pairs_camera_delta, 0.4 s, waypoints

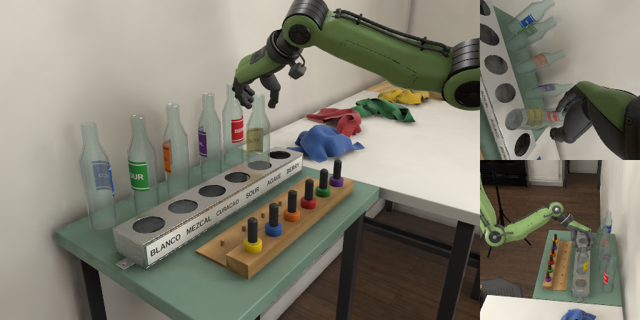R 42 -122 868, 18 56 81, -95 -10 28, 33, tips 15 22 124, 21 71 126, 4 71 125, -12 71 122. Base. Camera 1237, -1 -92 -38

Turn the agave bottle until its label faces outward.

position x=-1 y=+0 z=+0 rotation rx=-0.2 ry=+0.2 rz=+0.1 grip=-23 thumb thumb_x=+0 thumb_y=+13 thumb_z=+0 index index_x=+0 index_y=-13 index_z=+0 middle middle_x=+0 middle_y=-12 middle_z=+0 ring ring_x=+0 ring_y=-12 ring_z=+0 | base forward=+0 left=+0 turn_left=+0.0
